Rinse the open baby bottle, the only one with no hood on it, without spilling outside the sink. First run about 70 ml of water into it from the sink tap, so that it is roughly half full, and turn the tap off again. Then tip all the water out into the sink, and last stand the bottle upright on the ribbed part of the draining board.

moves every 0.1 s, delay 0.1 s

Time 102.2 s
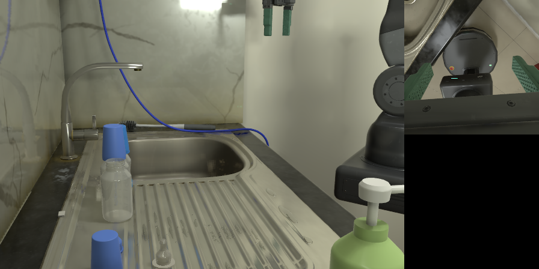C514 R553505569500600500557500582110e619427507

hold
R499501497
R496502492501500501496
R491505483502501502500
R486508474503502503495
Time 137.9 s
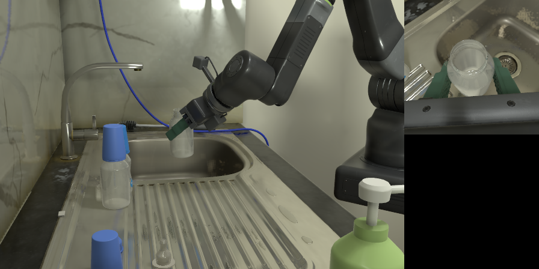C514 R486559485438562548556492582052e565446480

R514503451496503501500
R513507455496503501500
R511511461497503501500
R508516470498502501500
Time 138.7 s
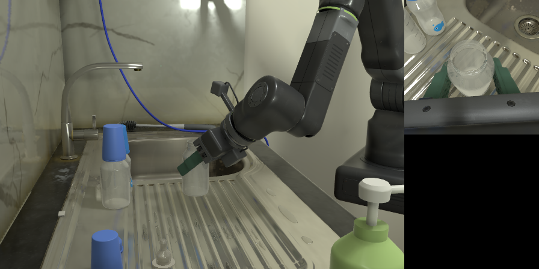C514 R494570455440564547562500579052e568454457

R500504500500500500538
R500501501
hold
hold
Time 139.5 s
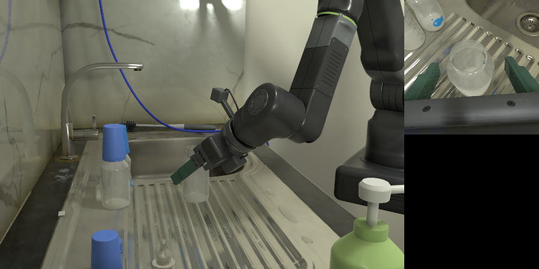C514 R494572455440564547562500579090e566456456

hold
hold
hold
R500500501
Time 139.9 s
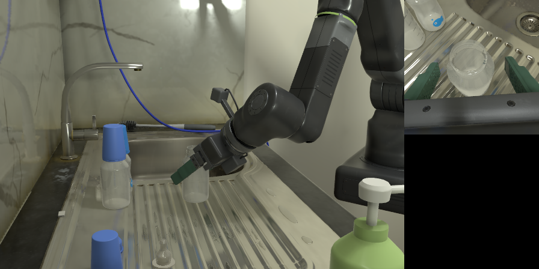C514 R494572455440564547562500579090e566456456

hold
hold
hold
R504495498
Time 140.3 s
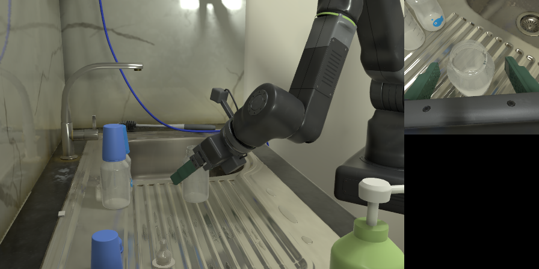C514 R494572455440564547562500579090e566456456

R508490495
R514482491
R520474486
R525467482
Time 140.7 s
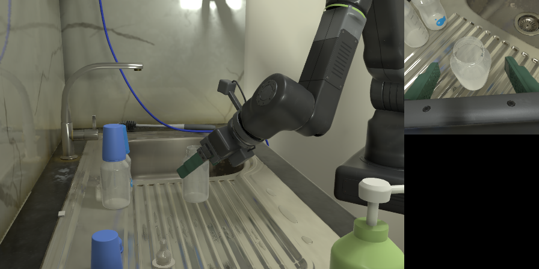C514 R500564451440564547561500579090e574451456

R527464480
R525466481
R522471484
R515480489500500500500
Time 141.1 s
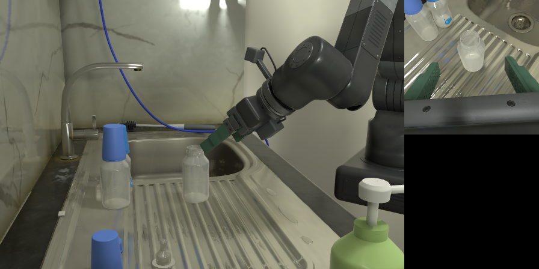C514 R510551443439564547561500579090e584445458

R509488494
R504494498
hold
hold
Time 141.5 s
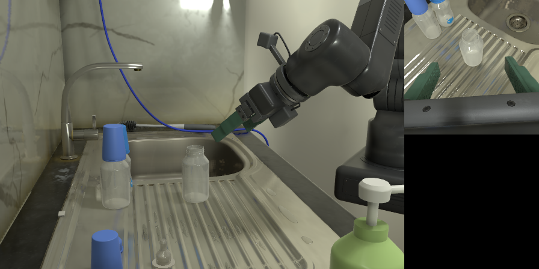C514 R513547440439564547561500579090e589442460

hold
hold
hold
hold
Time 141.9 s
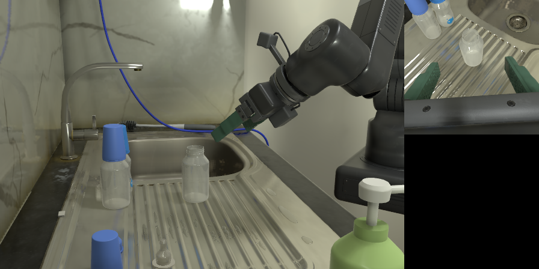C514 R513547440440564547561500579090e589443460

hold
hold
hold
hold
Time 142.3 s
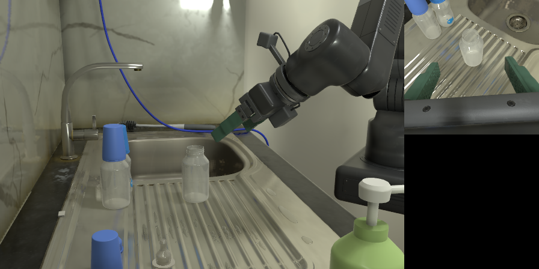C514 R513547440440564547561500579090e589443459

hold
hold
hold
hold
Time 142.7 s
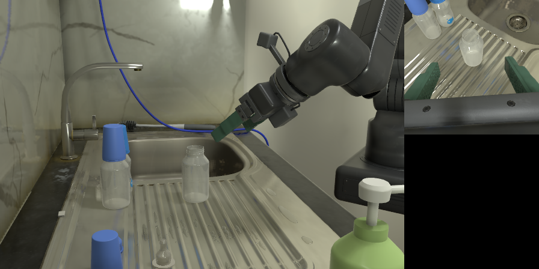C514 R513547440440564547561500579090e589443459

hold
hold
hold
hold
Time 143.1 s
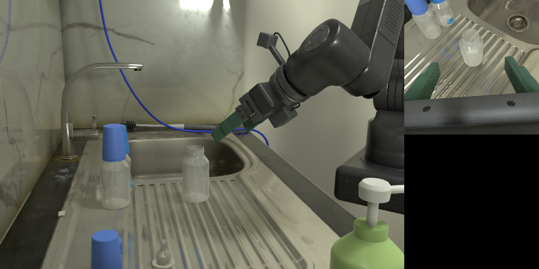C514 R513547440440564547561500579090e589443459

done
